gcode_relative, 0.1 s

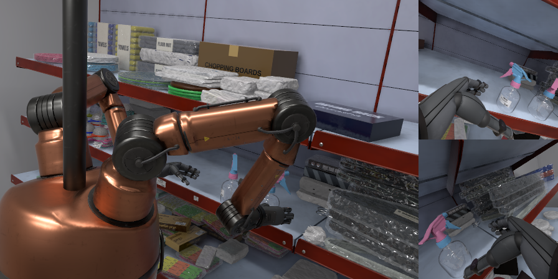R 453 -285 1243, 81 50 -30, 52 -85 -1, 81, tips 12 -11 103, 17 89 104, 3 90 106, -11 90 102. L 445 32 1240, 37 -86 -34, -92 -38 -4, 81, tips 13 10 103, 18 -89 104, 3 -89 105, -11 -90 102. Camera -484 -770 1720, 75 60 -27, 64 -76 10

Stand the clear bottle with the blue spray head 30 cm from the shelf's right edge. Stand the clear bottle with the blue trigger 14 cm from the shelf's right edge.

G4 P0
